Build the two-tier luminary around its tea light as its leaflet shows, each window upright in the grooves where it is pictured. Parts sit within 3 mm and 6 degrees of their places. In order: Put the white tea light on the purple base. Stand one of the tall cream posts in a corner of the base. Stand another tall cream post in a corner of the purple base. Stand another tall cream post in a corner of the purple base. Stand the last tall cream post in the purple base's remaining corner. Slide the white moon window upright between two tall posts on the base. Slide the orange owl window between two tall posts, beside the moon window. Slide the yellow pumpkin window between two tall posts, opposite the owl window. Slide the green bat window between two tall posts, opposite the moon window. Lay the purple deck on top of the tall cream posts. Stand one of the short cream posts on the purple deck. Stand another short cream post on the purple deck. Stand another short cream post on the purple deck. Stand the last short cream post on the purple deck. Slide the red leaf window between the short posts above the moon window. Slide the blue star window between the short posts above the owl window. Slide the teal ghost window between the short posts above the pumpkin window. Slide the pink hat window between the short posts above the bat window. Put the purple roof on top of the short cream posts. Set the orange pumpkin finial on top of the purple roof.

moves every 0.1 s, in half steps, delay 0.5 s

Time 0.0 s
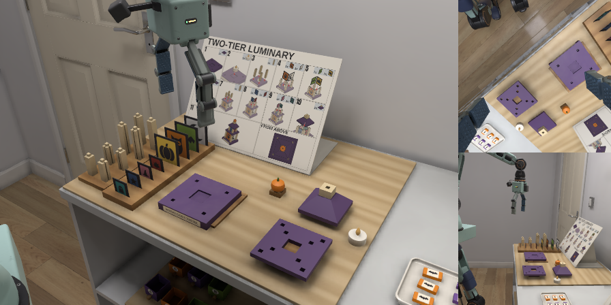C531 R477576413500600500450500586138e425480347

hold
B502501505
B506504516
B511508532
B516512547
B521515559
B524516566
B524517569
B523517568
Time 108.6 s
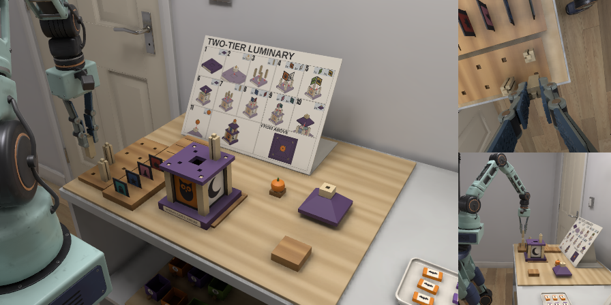C531 R410621480501600501443501418017e413495412

R600490449e521486469
R600492446
R600492446
R599490447
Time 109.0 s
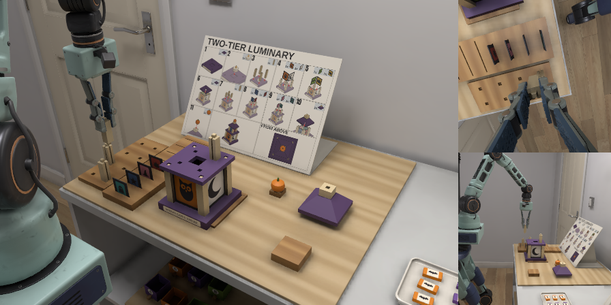C531 R428610470500600501443501418017e421487400

R599490450
R600492449
R596494450
R587496452
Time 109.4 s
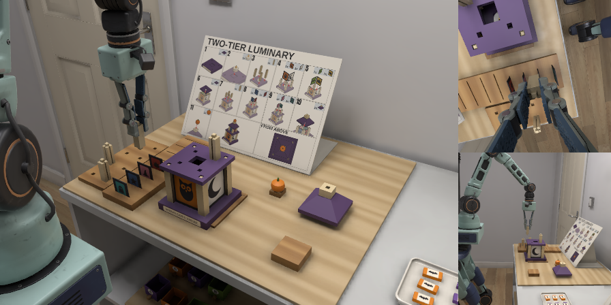C531 R450608458500600501443500418017e426485392

R557514470
R524530488
R506524497
hold
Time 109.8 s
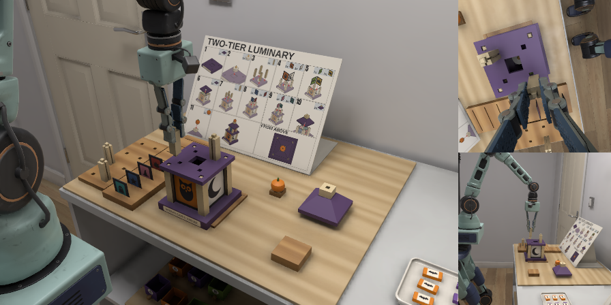C531 R471606447500600500443500418017e431484389

hold
R499500501
hold
hold
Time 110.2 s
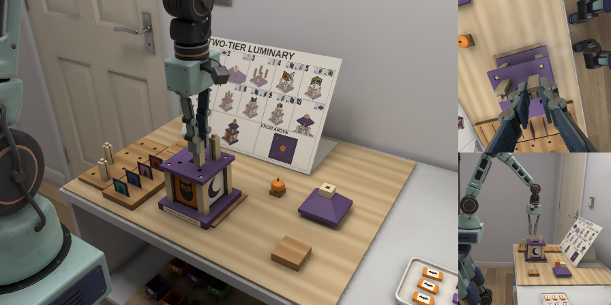C531 R479610443500600500443500418017e434485390

R500508500
R500516500
R500518500
R500516500
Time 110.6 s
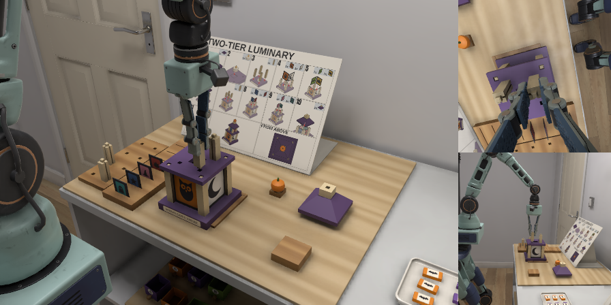C531 R479610443500600500443500418017e434485391

hold
hold
hold
R499504501500502500517
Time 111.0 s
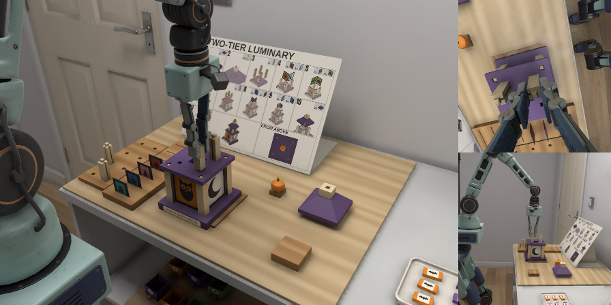C531 R479613443500600500443500418017e435486392

hold
hold
hold
hold
hold
